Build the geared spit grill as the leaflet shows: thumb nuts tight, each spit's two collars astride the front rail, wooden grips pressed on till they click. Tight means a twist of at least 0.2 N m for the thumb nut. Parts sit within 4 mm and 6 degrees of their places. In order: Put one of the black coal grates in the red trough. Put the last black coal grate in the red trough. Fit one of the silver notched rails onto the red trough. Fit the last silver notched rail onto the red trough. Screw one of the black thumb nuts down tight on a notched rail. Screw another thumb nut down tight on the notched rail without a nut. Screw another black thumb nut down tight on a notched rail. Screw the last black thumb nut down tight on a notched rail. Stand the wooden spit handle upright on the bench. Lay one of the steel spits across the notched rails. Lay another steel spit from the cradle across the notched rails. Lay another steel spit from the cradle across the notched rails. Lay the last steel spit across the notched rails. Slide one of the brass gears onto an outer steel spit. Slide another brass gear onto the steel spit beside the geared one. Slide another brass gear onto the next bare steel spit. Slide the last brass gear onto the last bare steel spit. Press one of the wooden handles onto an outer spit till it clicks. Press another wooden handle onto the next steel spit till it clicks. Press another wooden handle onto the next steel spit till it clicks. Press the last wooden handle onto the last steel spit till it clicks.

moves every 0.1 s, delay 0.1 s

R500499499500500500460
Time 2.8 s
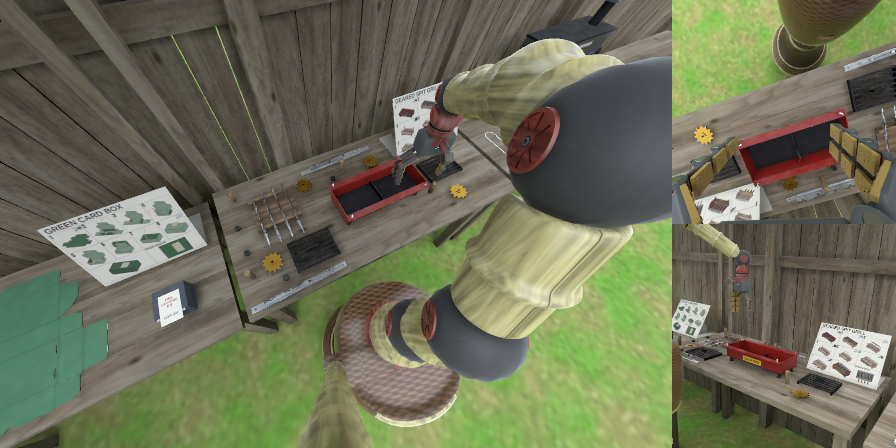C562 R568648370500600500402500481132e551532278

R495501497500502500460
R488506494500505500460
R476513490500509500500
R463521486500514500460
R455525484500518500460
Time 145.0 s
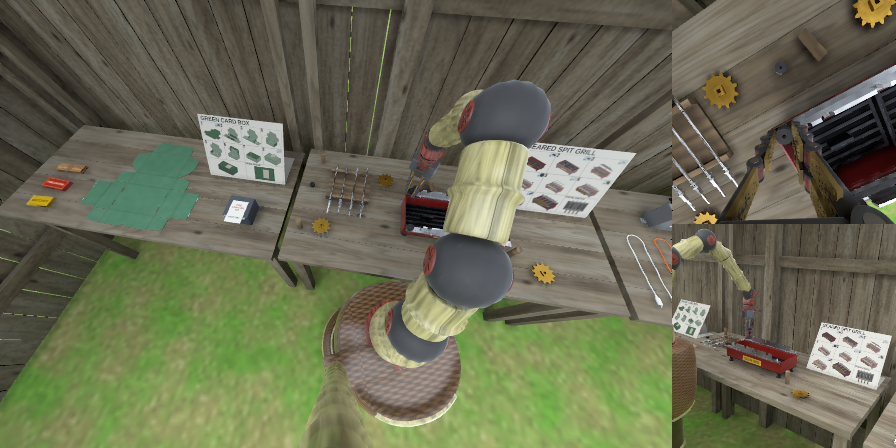C563 R584700395500600500581500441025e564559320

R500498498500534500500
R500498498500551500500
R500498498500557500500
R500498498500557500500
R500498498500557500500
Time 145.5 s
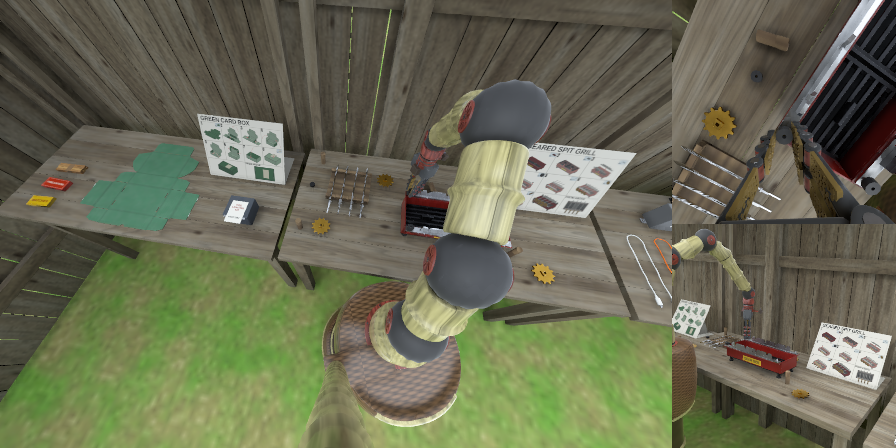C563 R584700395500600500534500406024e564559320

R500498497500558500500
R500498497500558500500
R500498497500558500500
R499498497500557500500
R499498496499557500500
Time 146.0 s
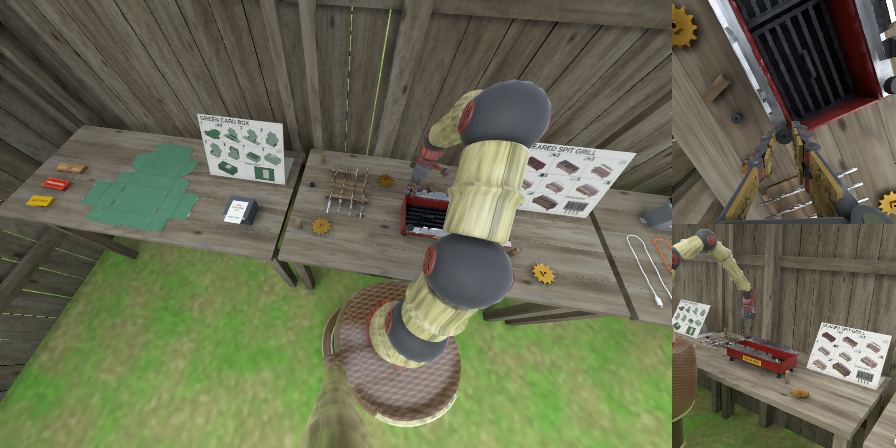C563 R584700395500600501438500421024e564559319

R499498496499558500500
R499498496500558501500
R498498496500558501500
R498498496499558501500
R498498497499558501500
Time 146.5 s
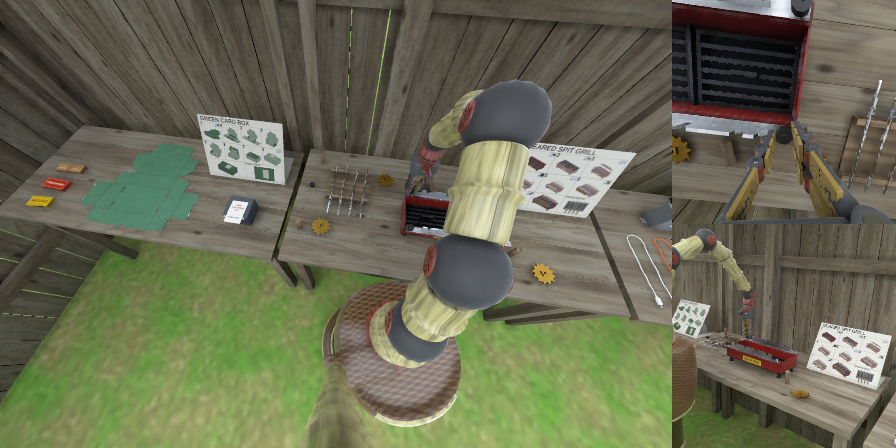C563 R584700395500600501401500510024e564558319

R498498497499557501500
R498498497500557501500
R498498497500558501500
R497498497500558501500
R497498498500558501500
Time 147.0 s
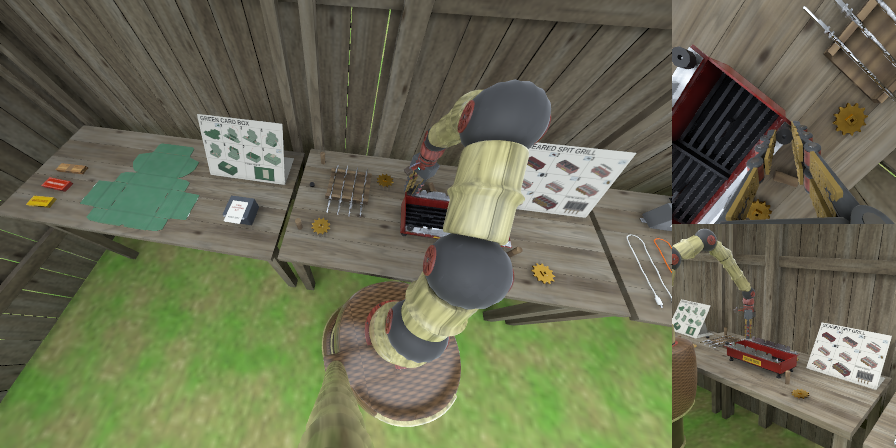C563 R584700395500600500456500590024e564559319

R497498498500557501500
R498498498500557501500
R498498498500558501500
R498497499500558501500
R498497499500558500500
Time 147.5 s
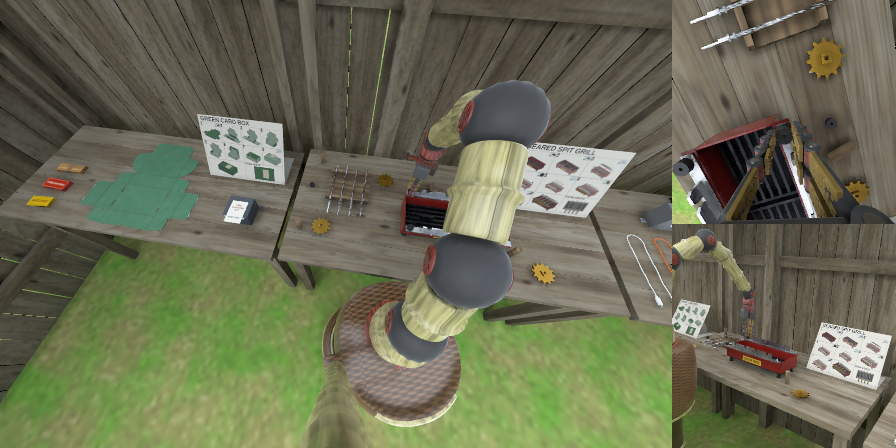C563 R584700395500600500552500585024e564559320

R498497499500558500500
R498497499500557500500
R499497499500545500500
R499497499500524500500
hold
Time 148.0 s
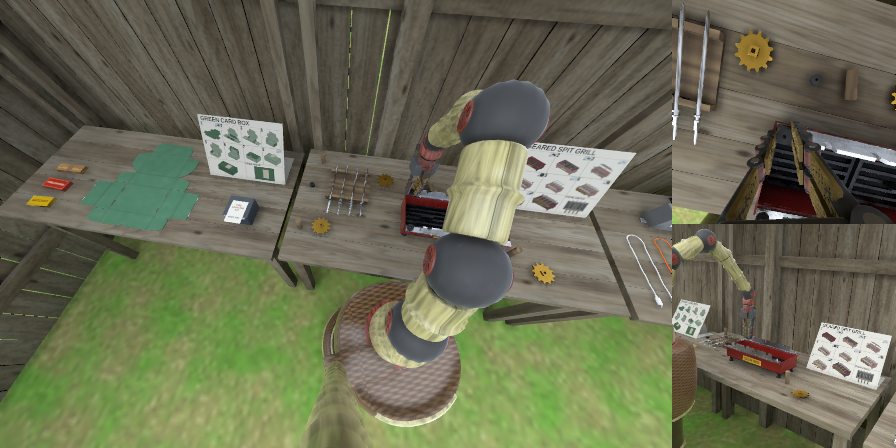C563 R584700395500600500600500506024e564559320

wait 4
R499496499
hold
hold
R499496499501500500510
R499496499501500500509
hold
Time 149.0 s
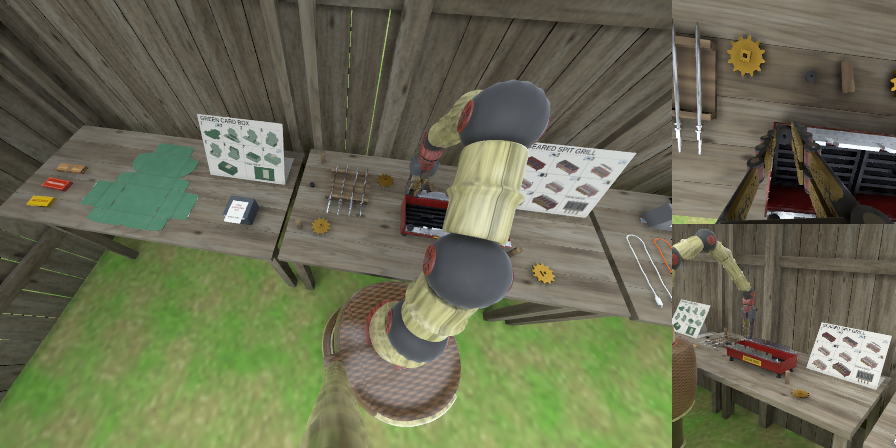C563 R583700395500600500600500500024e564559320

hold
hold
hold
hold
hold
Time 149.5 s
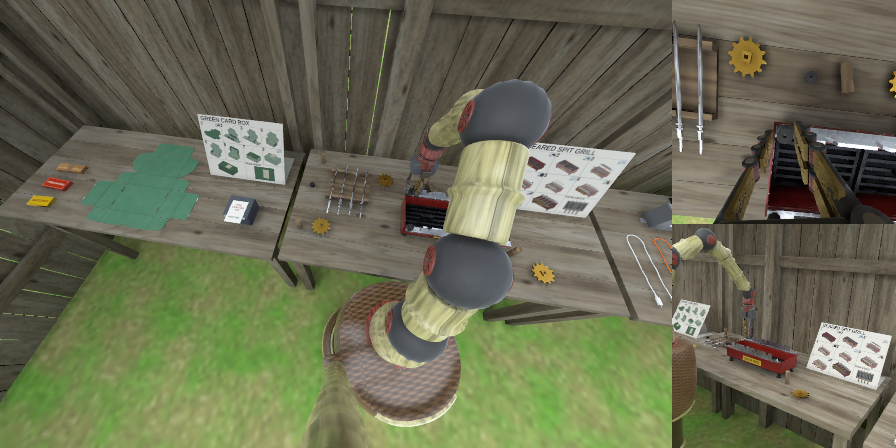C562 R584699395500600500600500500033e564558320

R500499498500488500500
R499498498500466500500
R499498498500450500500
R499498499500444500500
R499499499500443500500
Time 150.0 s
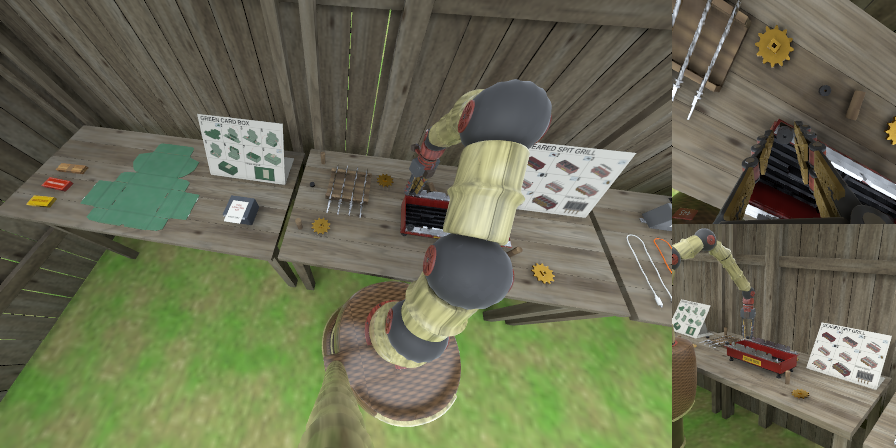C562 R584699395500600500588500548033e564559320

R499499499500443500500
R500498498500443500500
R500498498500443500500
R500498499500443500500
R499498499500443499500
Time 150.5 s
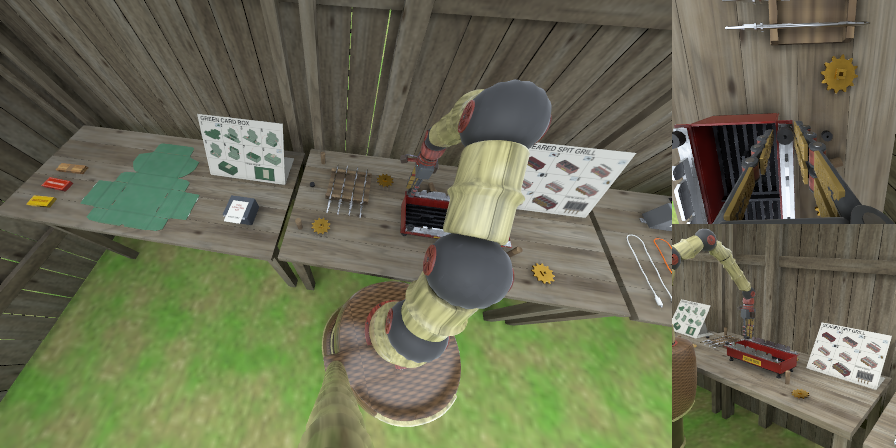C562 R584699395499600500506500600033e564559320

R499498499501443499500
R499498499501443500500
R499498498500444500500
R499499499500444500500
R499499499500443500500
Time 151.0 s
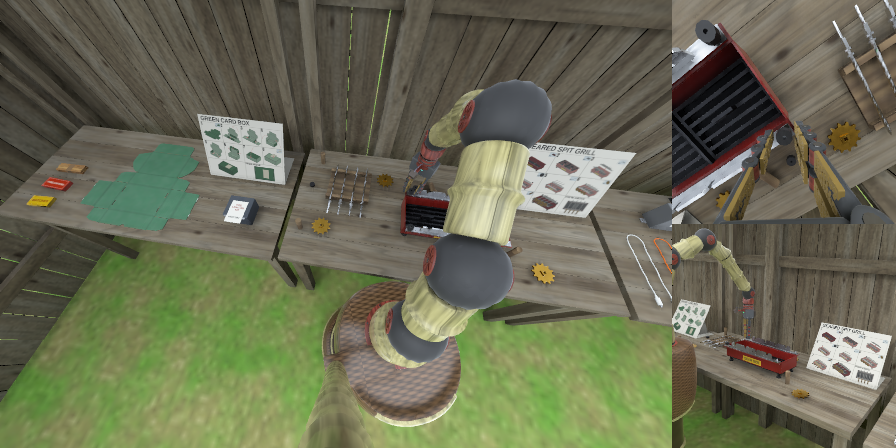C562 R584699395500600500419500559033e564559320

R500499499500443500500
R500498499500443499500
R499498498500443499500
R499498498500443500500
R499498499500443500500
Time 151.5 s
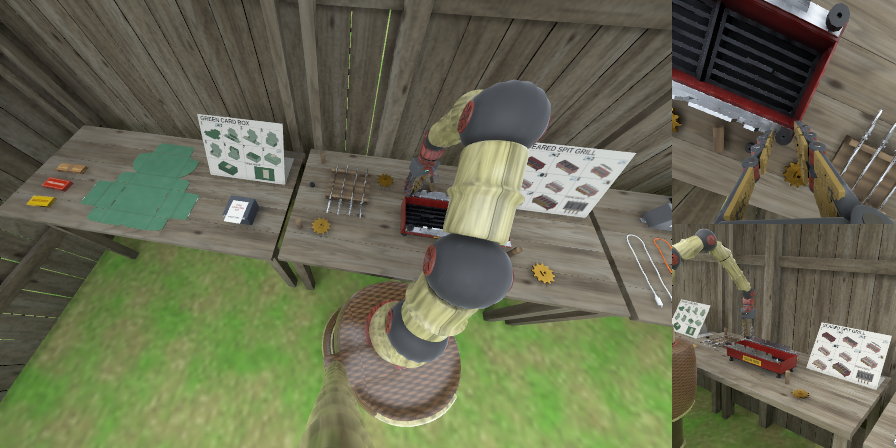C562 R584700395500600500407500462033e564559320

R500498499500443500500
R499498499500443500500
R499498499500443500500
R499498499501443500500
R499498499501444500500
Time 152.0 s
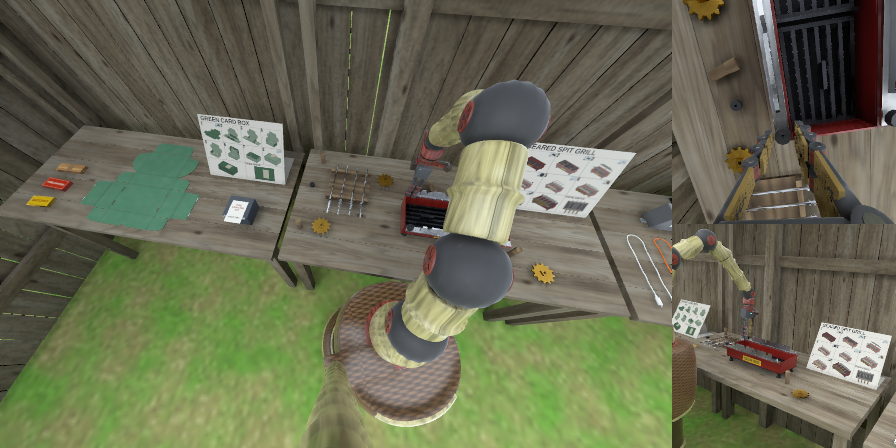C562 R584700395500600500483499401033e564559320

R499498499501444500500
R499498499500443499500
R500499499500443499500
R499499498500455500500
R499498498500477500500
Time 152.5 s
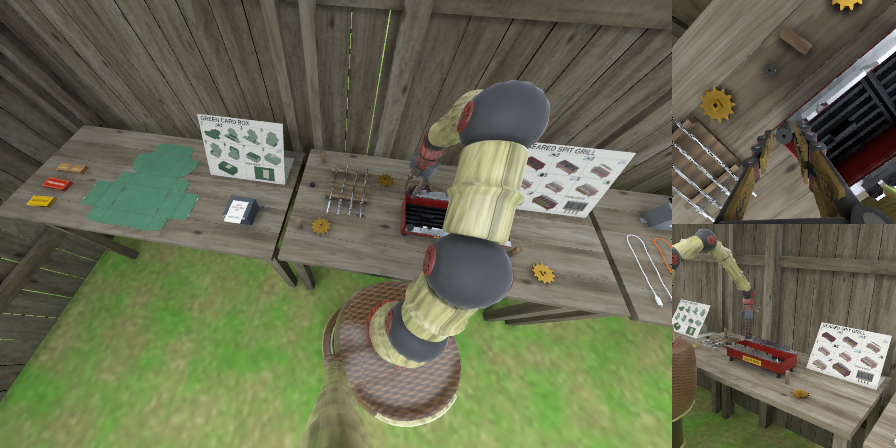C562 R584700395500600500573500432033e564559320

hold
R499498499
R499499499500500500467
hold
hold
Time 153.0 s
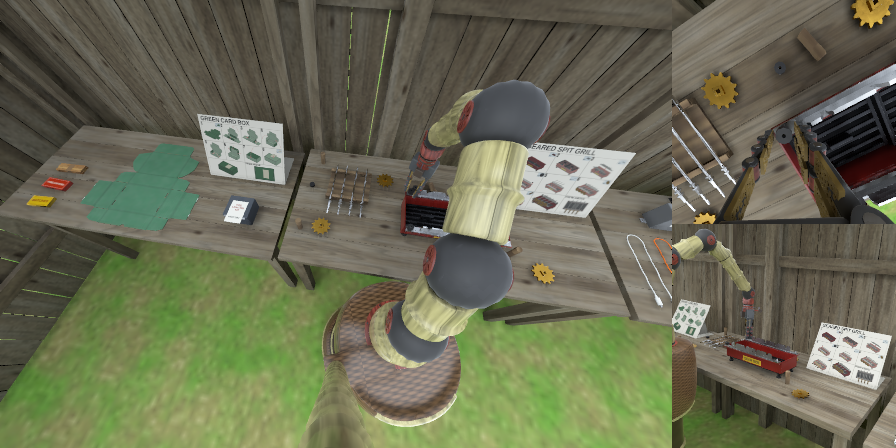C562 R584700395500600500581500441033e564559320

hold
hold
hold
hold
hold
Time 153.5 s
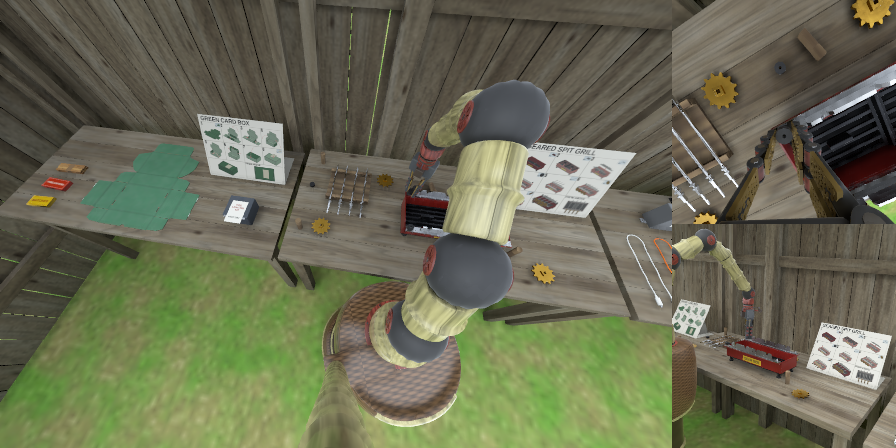C563 R584700395500600500581500441024e564559320

R500498498500512500500
R500498498500534500500
R500498498500550500500
R500498498500556500500
R500498498500557500500
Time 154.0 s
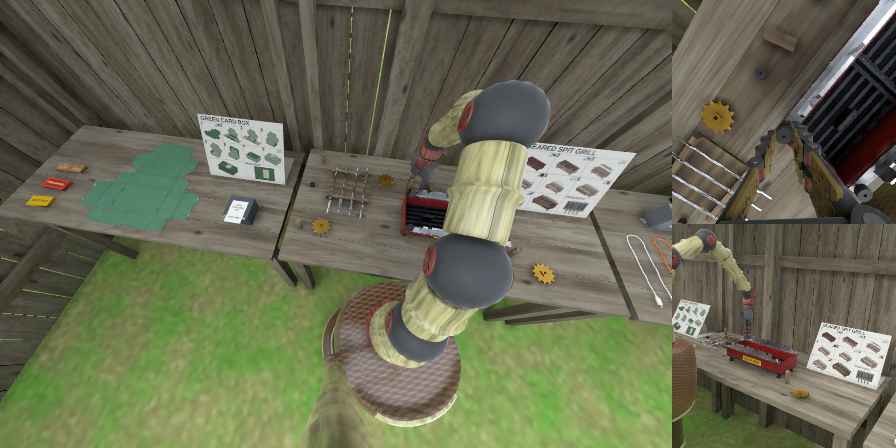C563 R584700395500600500543500410024e564559320

R500498498500558500500
R500498497500558500500
R500498497500558500500
R500498497500557500500
R500497497500557500500
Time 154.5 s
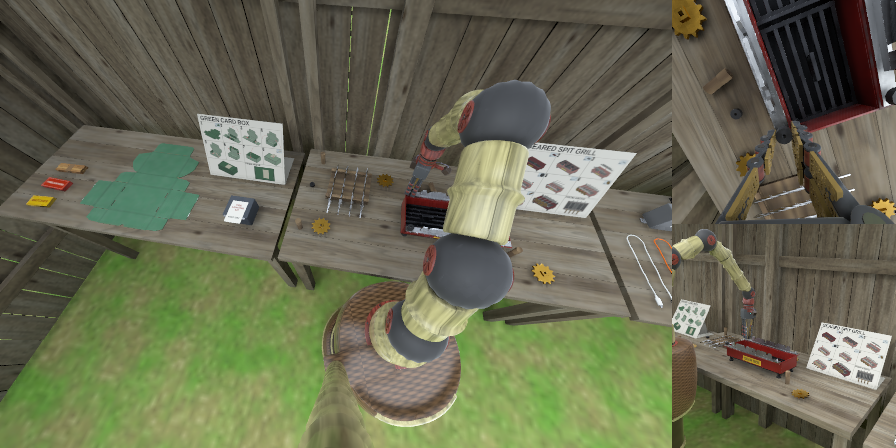C563 R584700395500600500446500416024e564559319

R499497496500557500500
R499497496500558500500
R499497496499558500500
R499497496499558500500
R498497496499557501500
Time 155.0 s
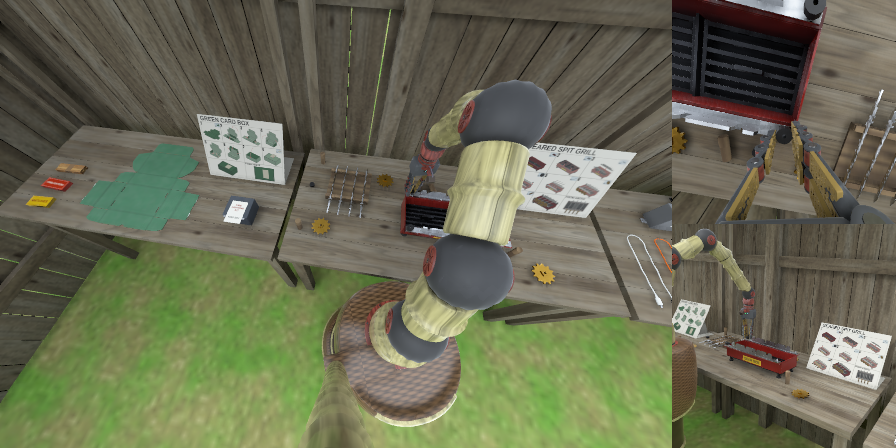C563 R584700395500600501400500500024e564559319

R498497496499557501500
R498497496500557501500
R498497496500558501500
R498497497500558501500
R497497497500558501500
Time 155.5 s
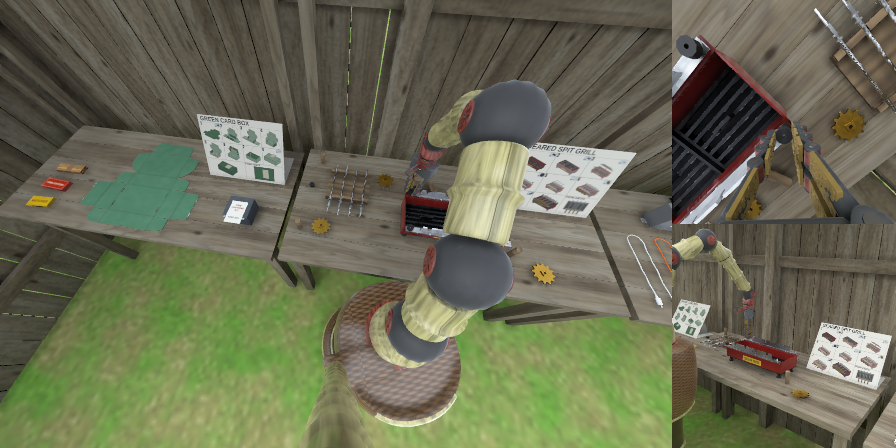C563 R584700395501600501447500585024e563559319

R497497497500557501500
R497497497500557501500
R497497498500557501500
R497497498500558501500
R498497498501558501500
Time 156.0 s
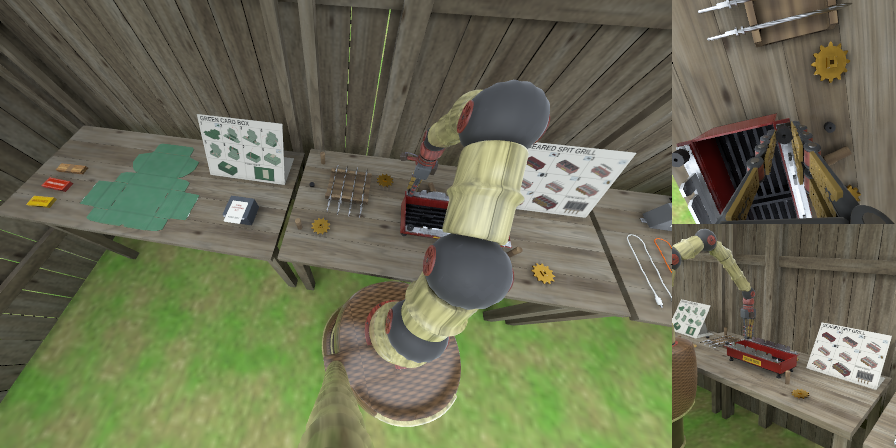C563 R584700395501600500543500590024e563559319

R498497498501557501500
R498497499501557501500
R498497499500558500500
R498497499500546500500
R498497499500524500500
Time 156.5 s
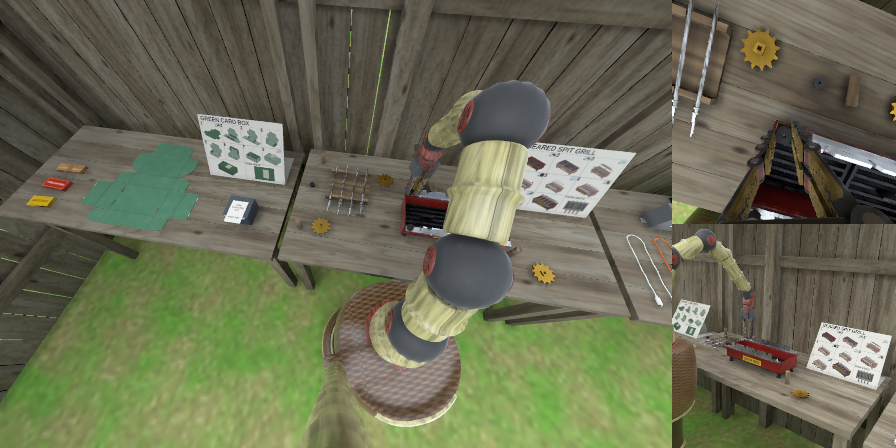C563 R584700395500600500599500512024e564559320

hold
hold
hold
R499497499500500500510
R499497499500500500509
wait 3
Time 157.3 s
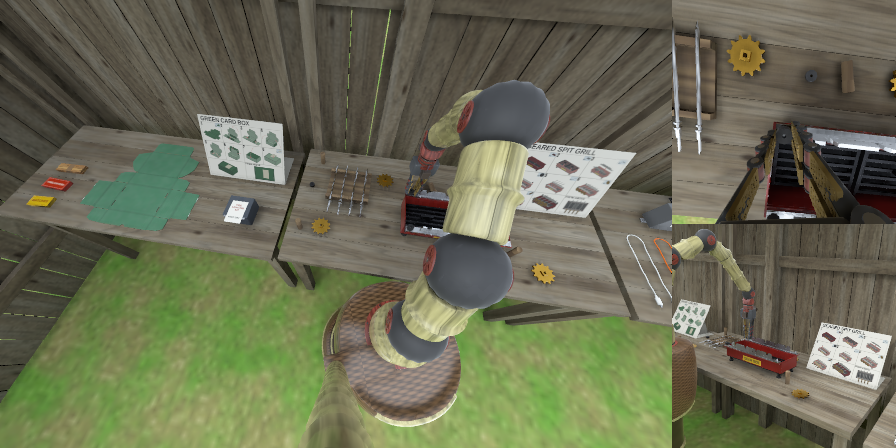C563 R584700395500600500600500500025e564559320

hold
hold
hold
R499498499500489500500
R499498499500469500500
R499498499500453500500
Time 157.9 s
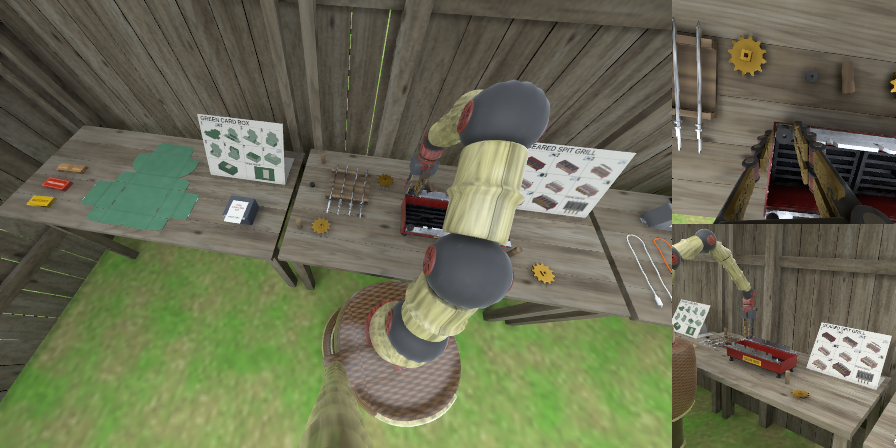C562 R584700395500600500600500505033e564559320

R499498498500447500500
R499498498500447500500
R499498499500447500500
R500499499500447500500
R500499499500447500500
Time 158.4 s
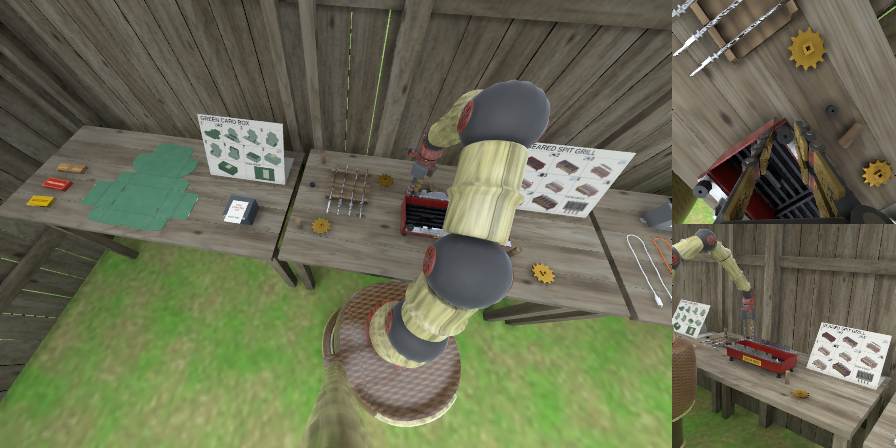C562 R584699395500600500559500581033e564559320

R500499498500447500500
R499498498500447500500
R499498499500447500500
R499498499500447500500
R499498499500447500500
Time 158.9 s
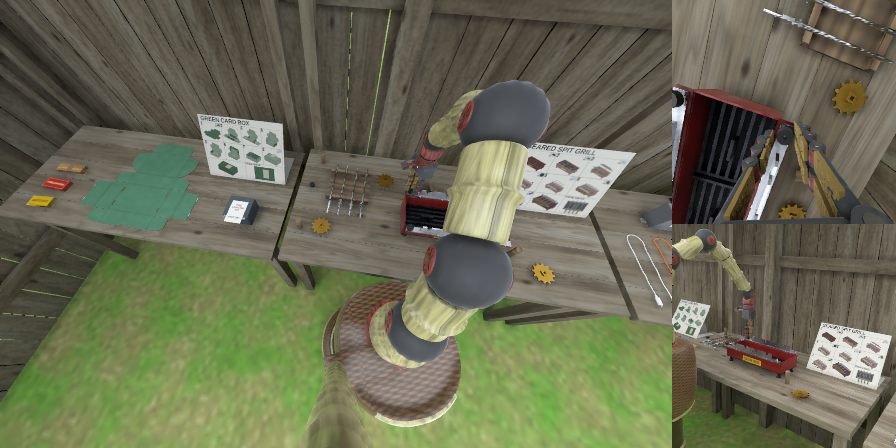C562 R584700395500600500469500595033e564559320

R499498499500447500500
R499498499500447500500
R499498499500447500500
R500498499500447500500
R500498498500447500500
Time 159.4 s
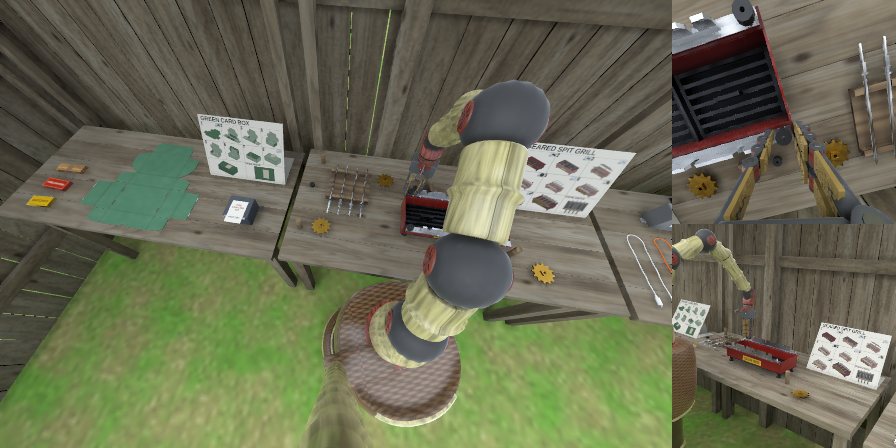C562 R583700395500600500405500531033e564559320

R499499498500447500500
R499499499501447500500
R499498499501458500500
R500498499500478500500
hold
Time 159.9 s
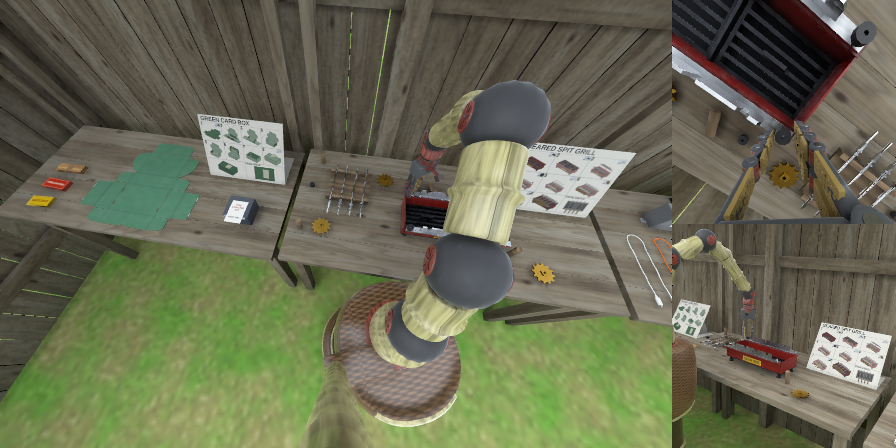C562 R584700395499600500416500446033e564559320

hold
R499498499500501499467
hold
hold
hold
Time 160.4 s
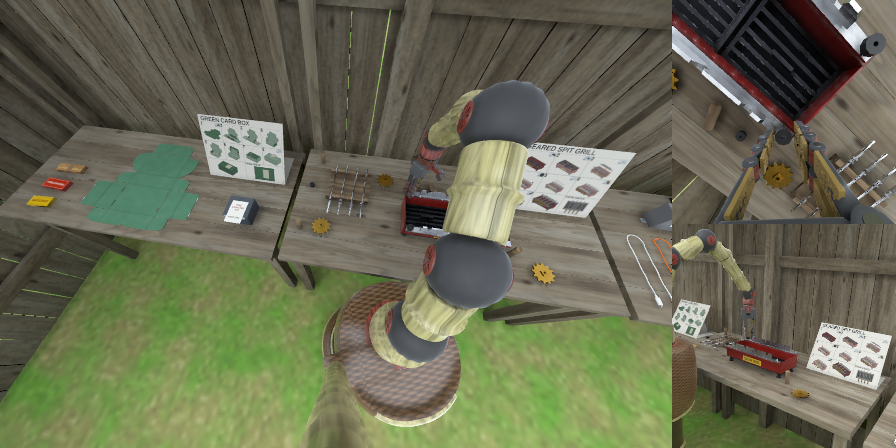C562 R584700395500600500419500441033e564559320

hold
hold
hold
hold
R498498498500512501500
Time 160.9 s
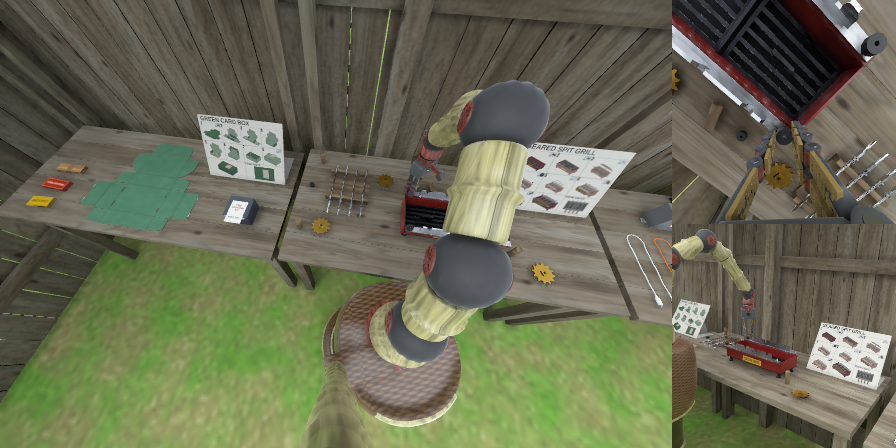C563 R584700395500600500419500441025e564559320

R498498498500533501500
R498498498500550500500
R498498498500557500500
R498498498500558500500
R498498498500558500500
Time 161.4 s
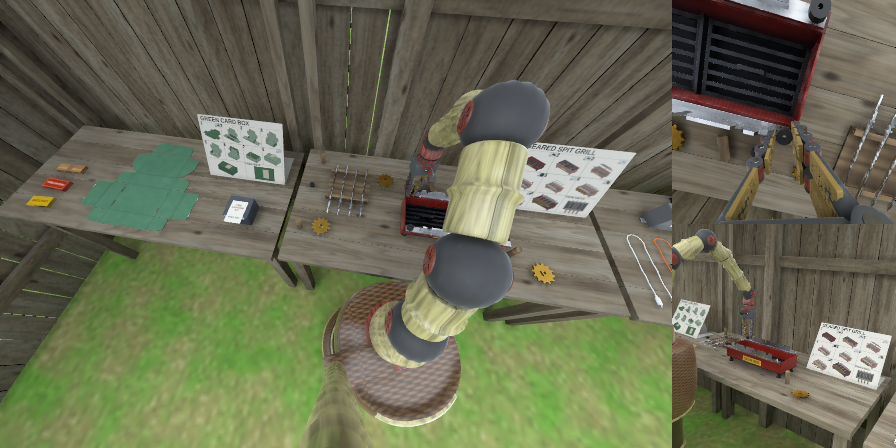C563 R584700395500600500400500497025e564559320

R498498498500558500500
R498498498500557500500
R498498498501557500500
R499498498501558500500
R499498498500558501500
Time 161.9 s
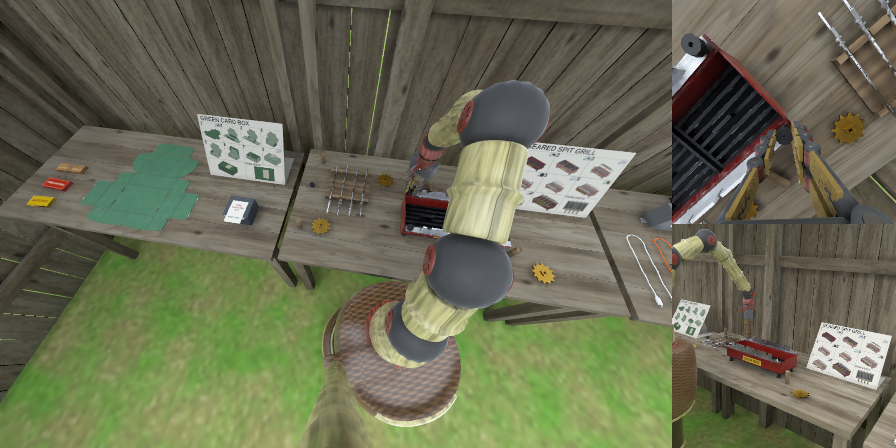C563 R584700395500600500444500583025e564559320

R499498498500558501500
R499498498500558500500
R499498498500557500500
R499498498500557500500
R499498498500558500500
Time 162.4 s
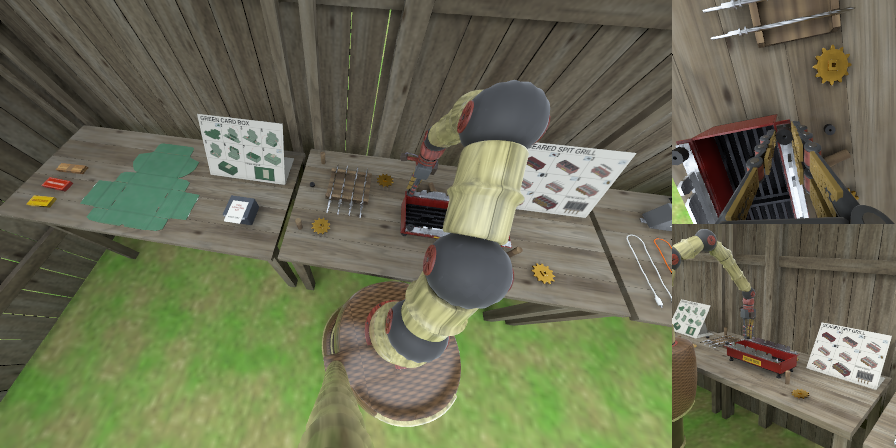C563 R584700395500600500540500591025e564559320

R499498498500547500500
R499498498500525500500
hold
hold
R499498497500514500500
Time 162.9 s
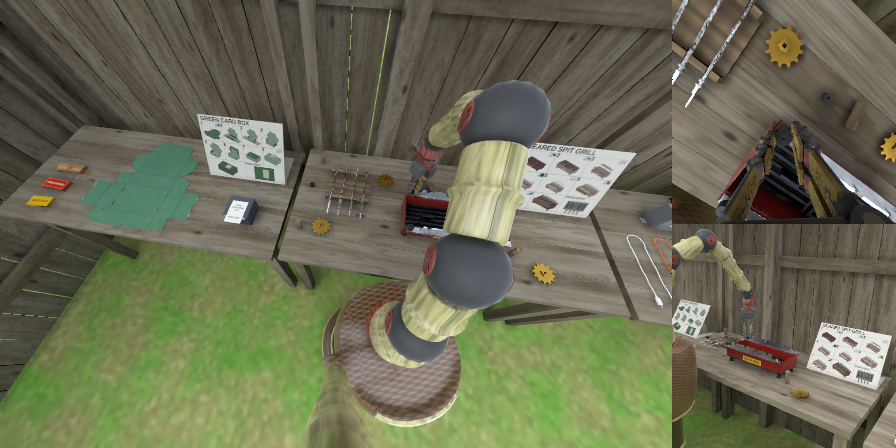C563 R584700395500600501586500551024e564559319

R499498497500526500500
R499498496499522500500
R499498496499510500500
hold
hold
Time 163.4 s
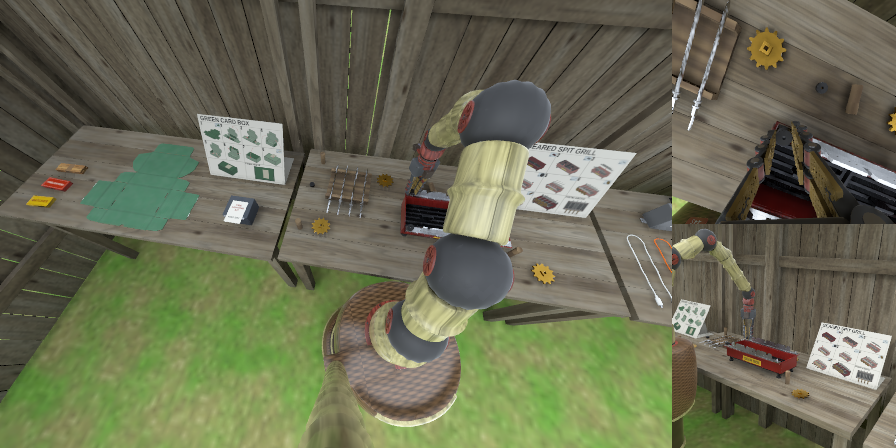C563 R584700395500600501596500529024e564559319

R499498496499501500512
hold
hold
hold
hold
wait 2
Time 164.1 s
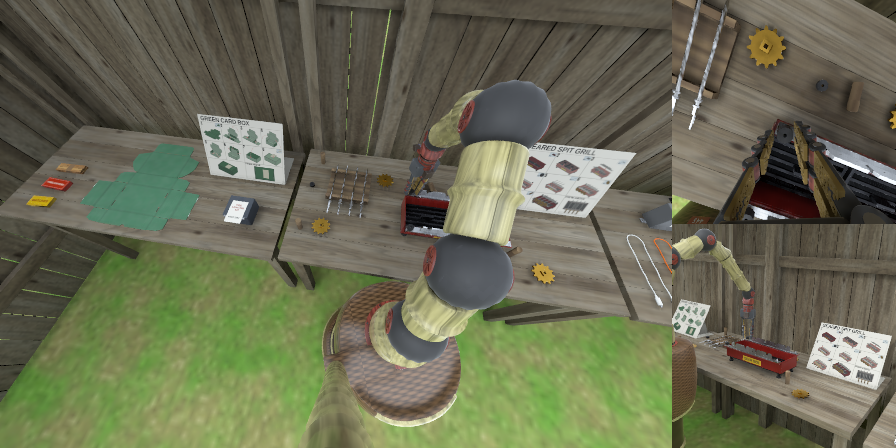C562 R584700395500600500596500528036e564559320

hold
hold
hold
R499492499
R499486499
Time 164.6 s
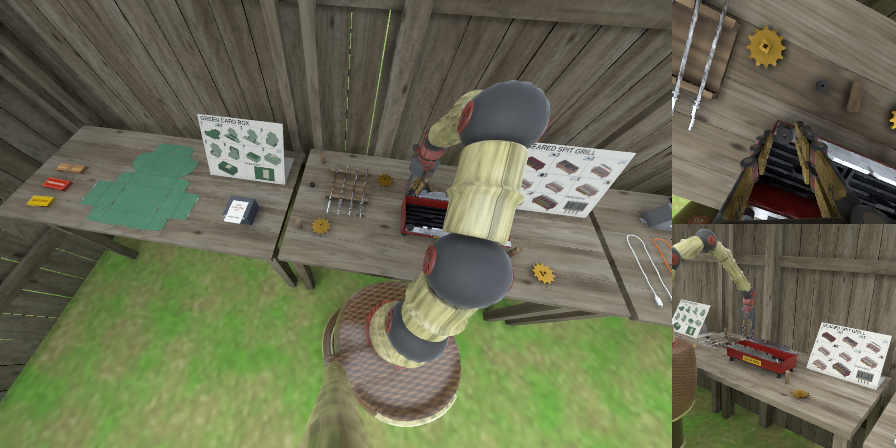C563 R584700395500600500596500528036e564559320

R496478500
R489477501
R475485507
R461498511
R451506515500500500500
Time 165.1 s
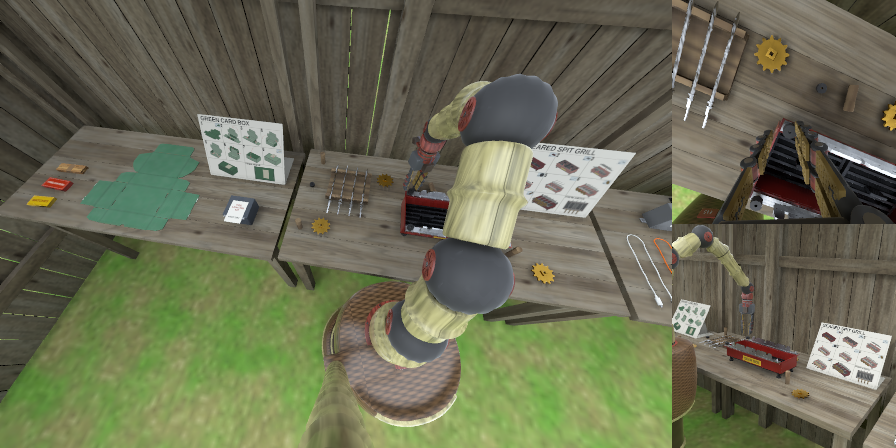C562 R579692397500600500596500528036e561555317

R448507516
R447506516
R447507515501499501514
R447507515501491501500
R448507515500482501500
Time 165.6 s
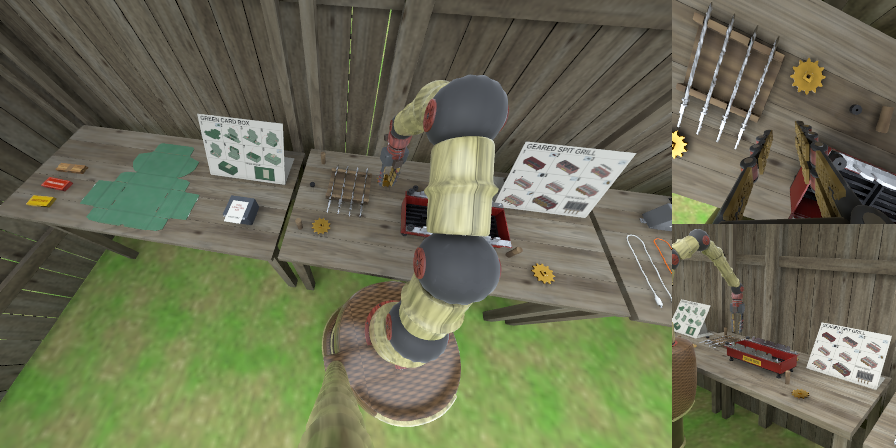C563 R553696404500600500596500528036e550559323

R449507515500472500500
R450506516501466500500
R450506515501463501500
R451506515500463501500
R451507515500463501500
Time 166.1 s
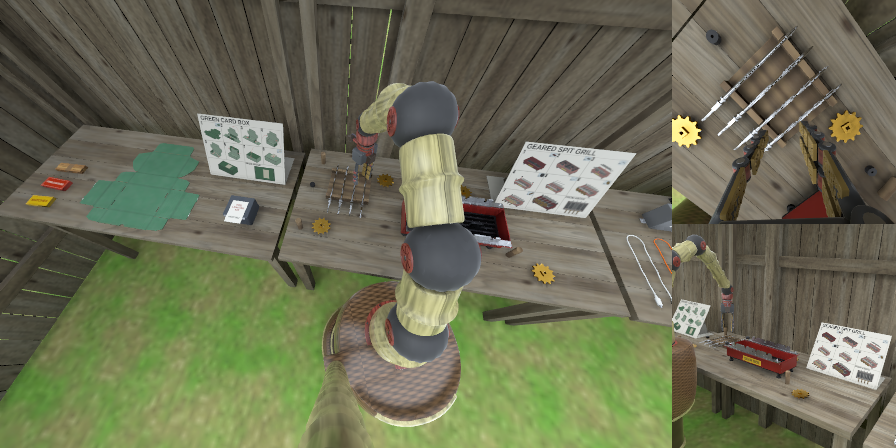C563 R527700413501600500571499570050e537565330

R451507515500463501500
R451506515501463501500
R451505515501463501500
R451506515501463501500
R452507515500464501500
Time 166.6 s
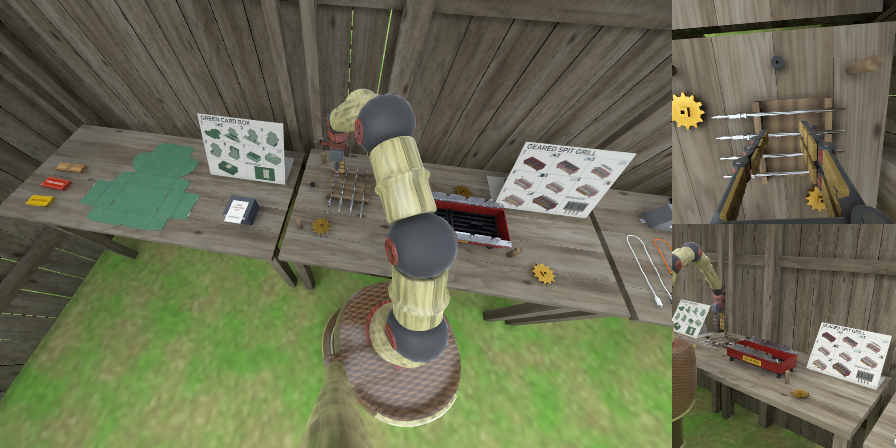C563 R501704421501600500513500599050e525575337

R457506513500467501500
R463505511501471501500
R475502508501479501500
R485500504501488500500
R495498502500495500500
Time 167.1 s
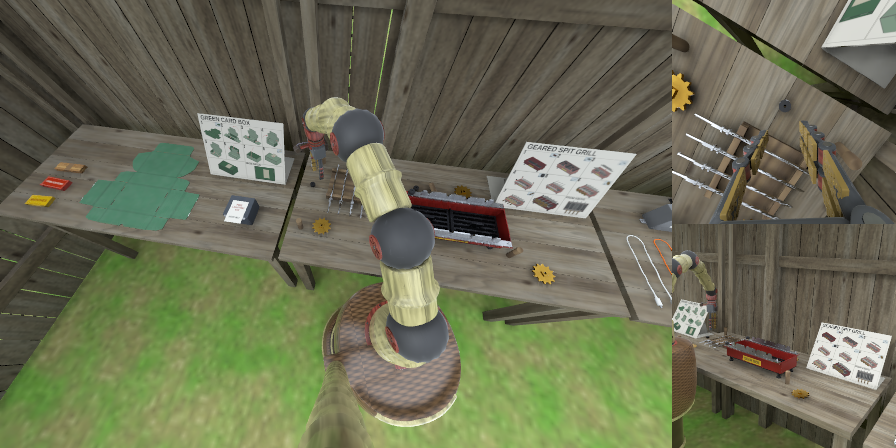C563 R481708427500600500459500591050e514585341

R499498500500498501500
hold
hold
hold
hold
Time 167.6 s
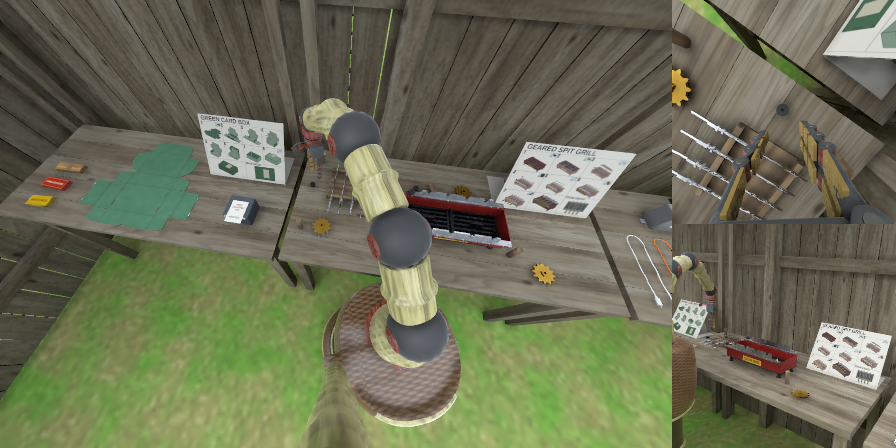C563 R479708428500600500455500589050e513586342

R502499499
R503500499
hold
hold
hold
R493508494500504500500
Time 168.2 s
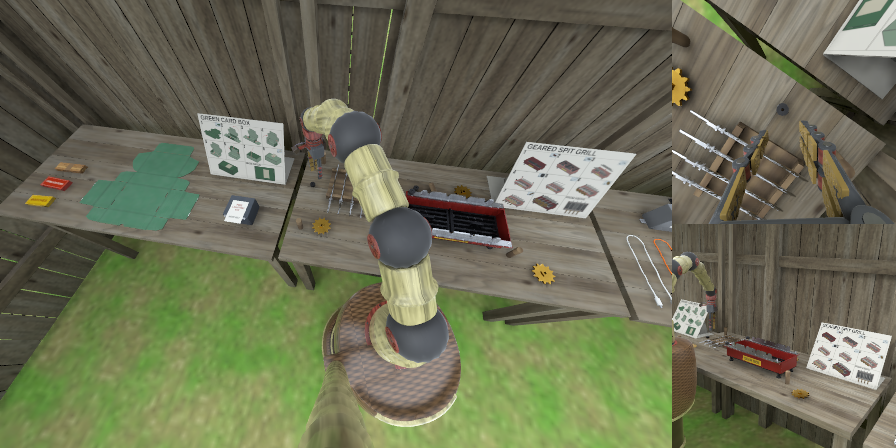C563 R479709428500600500455500589050e513586342

R485519490500507500500
R483529489500508500500
R488530493501507500500
R495525496
R499518497
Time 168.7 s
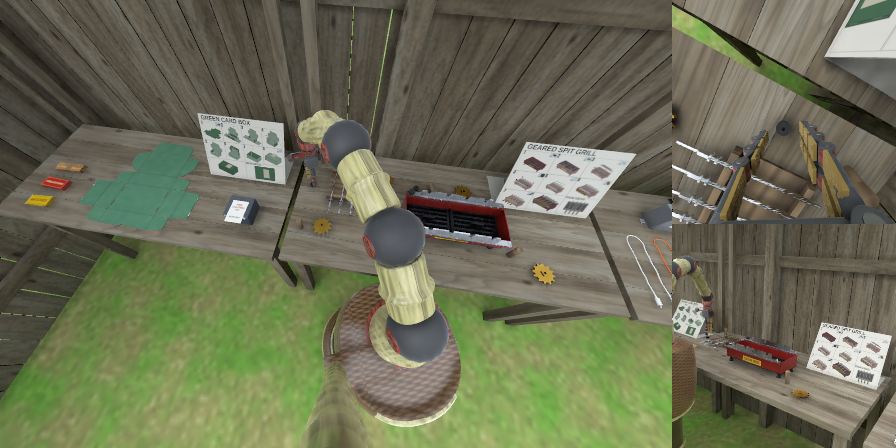C563 R473721424500600500465500594050e509592343

R501510499
R501506499
R501502499500501500500
hold
hold
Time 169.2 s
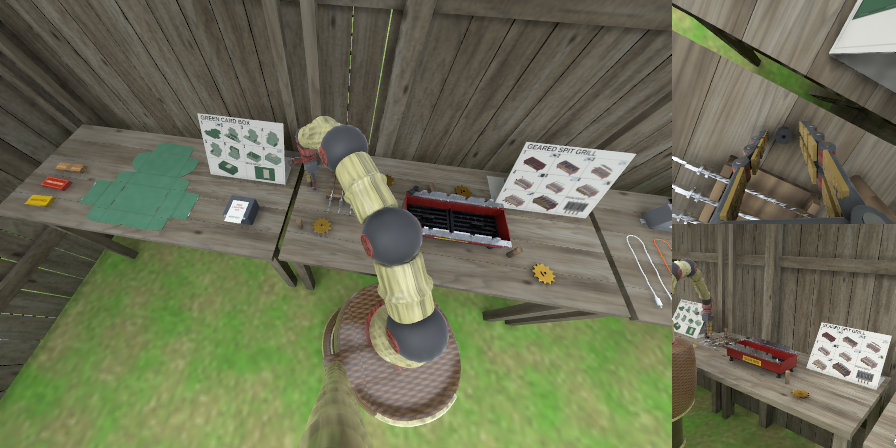C563 R473726424500600500466500594050e508596344

R501498499500500500460
R501498499500500500460
R501498499500500501460
hold
R502498499
R501498499500500500460
R501498499500500500464
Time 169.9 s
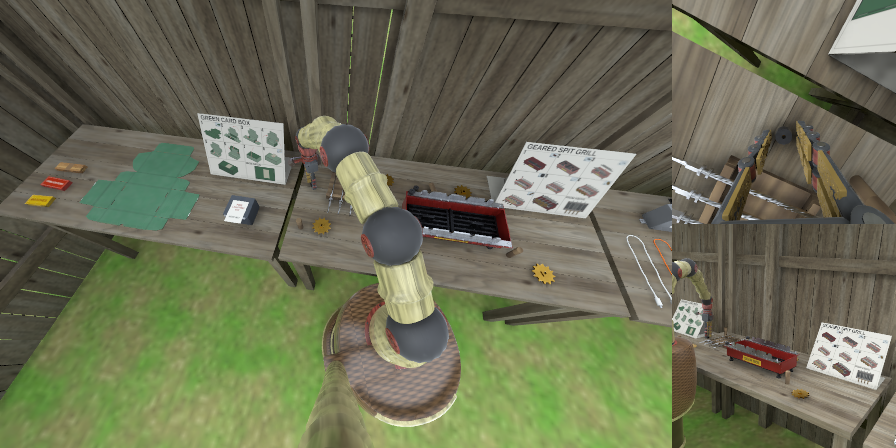C563 R473726424500600500466500594036e508596344

hold
hold
hold
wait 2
R501493499
R502486499500499500500
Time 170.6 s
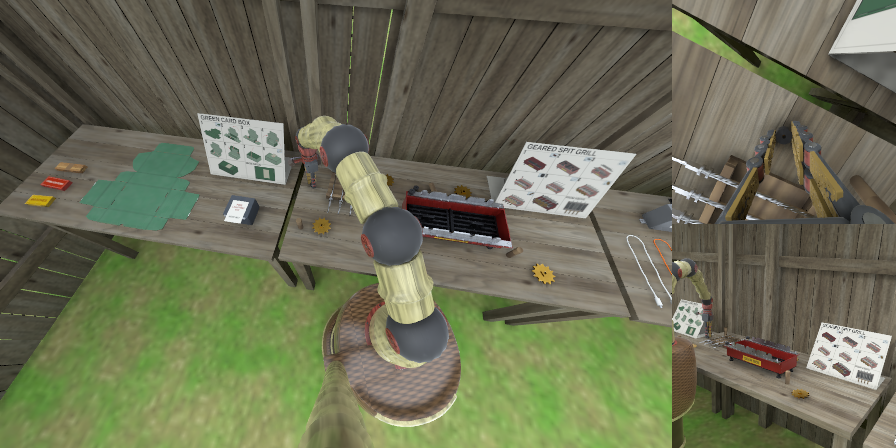C563 R473726424500600500466500594025e508596344

R508479497500496500500
R517477493500492500500
R531477488500486500500
R543478483500480500500
R550478481500476500500
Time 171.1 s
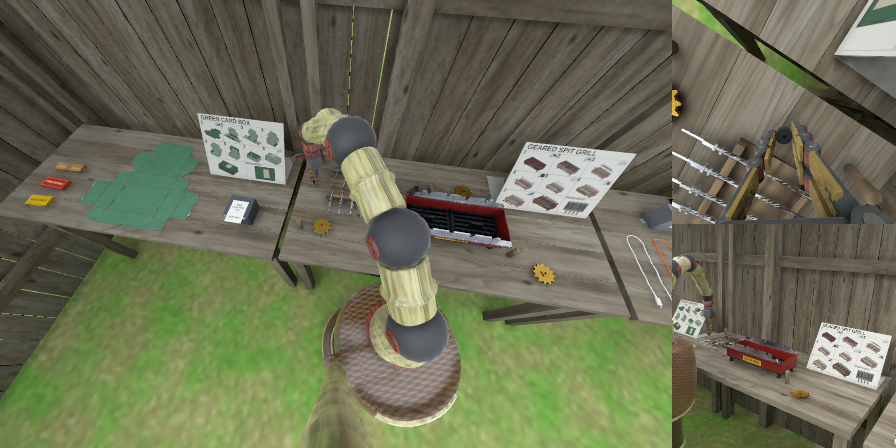C563 R479717422500600500455500590025e513587341

R551479480499475499500
R551479481499475499500
R551479481499475499500
R551479481500475499500
R552479480500475499500
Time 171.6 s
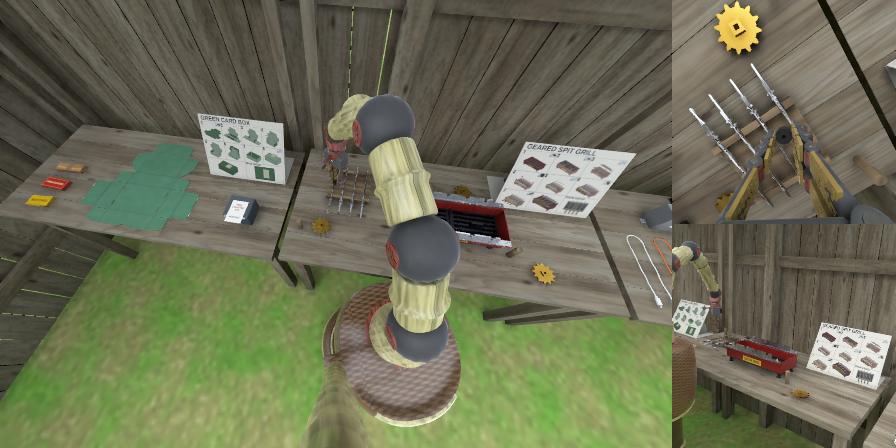C563 R504707413499600501422499562025e526571333

R552479481499476499500
R552480481499476499500
R553483482499475499500
R554485482499475499500
R555487482499475499500
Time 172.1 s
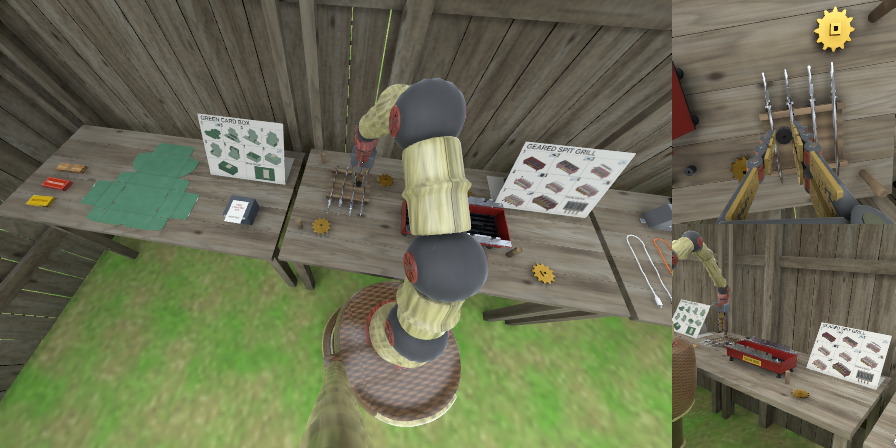C563 R530698403499600501403499523025e539560323

R555489483500475499500
R555491484500475499500
R555493484500475499500
R556495485499475499500
R556497486499475499500
